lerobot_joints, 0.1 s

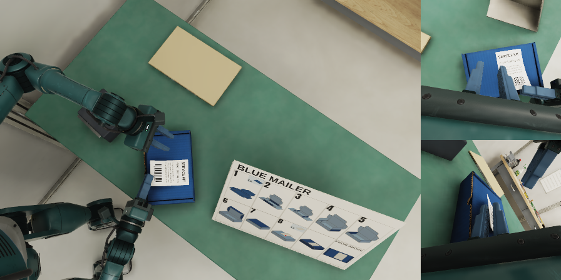R joints 13 7 -55 96 -148 17 -84, 403 177 84, 47 87 -15, 41 -7 91, 8. L joints 30 58 -28 118 -117 75 11, 480 258 159, 47 -28 -84, -49 -87 1, 26. Torso joints 436. Base. Camera 559 43 1058, 4 21 -98, 98 -20 0
{"right_j1.pos": 13.5, "right_j2.pos": 7.0, "right_j3.pos": -55.2, "right_j4.pos": 96.2, "right_j5.pos": -147.6, "right_j6.pos": 17.4, "right_j7.pos": -84.0, "right_grip.pos": 8, "left_j1.pos": 30.0, "left_j2.pos": 58.3, "left_j3.pos": -28.2, "left_j4.pos": 118.0, "left_j5.pos": -117.5, "left_j6.pos": 74.8, "left_j7.pos": 10.8, "left_grip.pos": 24, "t1.pos": 436.5, "forward.pos": 0.0, "left.pos": 0.0, "turn_left.pos": 0.0}

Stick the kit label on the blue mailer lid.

{"right_j1.pos": 13.5, "right_j2.pos": 6.9, "right_j3.pos": -55.1, "right_j4.pos": 96.2, "right_j5.pos": -147.6, "right_j6.pos": 17.6, "right_j7.pos": -84.0, "right_grip.pos": 14, "left_j1.pos": 30.0, "left_j2.pos": 58.3, "left_j3.pos": -28.2, "left_j4.pos": 118.0, "left_j5.pos": -117.5, "left_j6.pos": 74.9, "left_j7.pos": 10.8, "left_grip.pos": 24, "t1.pos": 436.5, "forward.pos": 0.0, "left.pos": -0.1, "turn_left.pos": 0.0}
